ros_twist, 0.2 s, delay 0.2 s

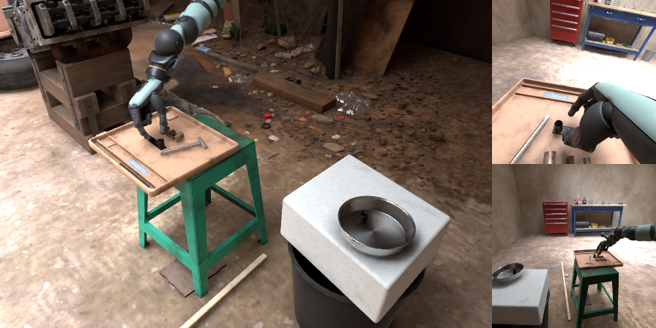R 295 140 443, 5 42 -91, 98 -20 -4, 16, tips 15 25 125, 22 68 126, 5 44 74, -11 40 66, -27 38 59. Base. Camera 741 945 996, -56 -58 -59, -72 70 0

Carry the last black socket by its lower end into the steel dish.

twist: {linear: {x: 0.001, y: 0.018, z: -0.022}, angular: {x: 0.00, y: 0.00, z: 0.00}}
gripper: {position: 0.016}
thumb: {thumb_x: 0.000, thumb_y: 0.000, thumb_z: 0.000}
index: {index_x: 0.000, index_y: 0.000, index_z: 0.000}
middle: {middle_x: 0.000, middle_y: 0.000, middle_z: 0.000}
ring: {ring_x: 0.000, ring_y: 0.000, ring_z: 0.000}
little: {little_x: 0.000, little_y: 0.000, little_z: 0.000}
cmd_vel: {linear: {x: 0.000, y: 0.000}, angular: {z: 0.00}}
